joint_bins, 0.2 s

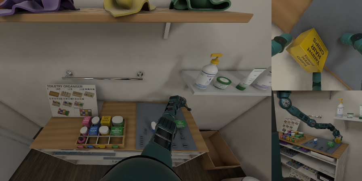R joints 23 49 37 -37 -41 -107, 693 -288 54, 40 -6 -91, -32 93 -20, 96, tips 0 -57 152, 49 28 153, -49 28 152. Torso joints 646. Base. Head 8 44. Camera 112 11 765, 71 10 -69, 14 -99 0

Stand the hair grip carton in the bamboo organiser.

128 129 125 127 130 130 167 128 128 128 128 128 128 128 128 128 128 128 128 128 128 128
